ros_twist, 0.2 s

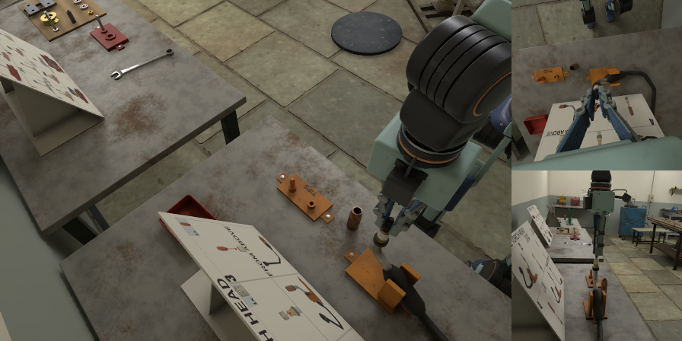R 527 -176 214, -2 1 -100, 0 100 1, 10. Camera 812 -141 699, -38 -43 -82, -66 75 -8

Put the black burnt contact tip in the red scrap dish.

twist: {linear: {x: 0.001, y: -0.006, z: 0.001}, angular: {x: 0.02, y: -0.05, z: 2.10}}
gripper: {position: 0.000}
